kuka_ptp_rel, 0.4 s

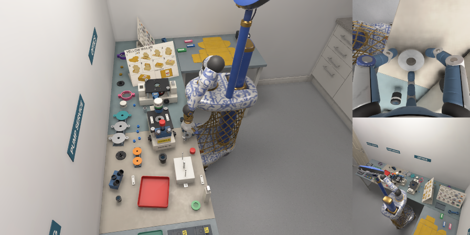R joints -82 48 -28 121 57 25 11, 260 322 816, -1 0 -100, 100 -4 -1, 67, tips 0 -41 147, 36 21 146, -36 21 146. Torso joints 592. Base. Camera 469 1276 2093, -9 -66 -75, -99 13 0

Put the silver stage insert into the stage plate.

GRIP(52.5)
SET_thumb({thumb_x 0.0, thumb_y 5.2, thumb_z 0.1})
SET_index({index_x -2.7, index_y -2.4, index_z 0.1})
SET_middle({middle_x 2.7, middle_y -1.4, middle_z 0.1})
